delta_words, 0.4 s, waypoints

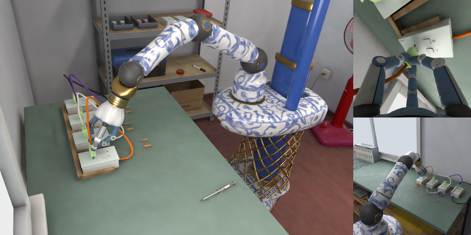R -224 600 757, -44 86 -25, 79 24 -56, 8, tips 0 -15 146, 3 2 141, -15 9 147. Base. Camera 686, 3 54 84, 100 -5 0

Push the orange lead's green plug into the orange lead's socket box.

R down 9 tipaway 0 close 4t499519489i487493490m524481481 B500500500
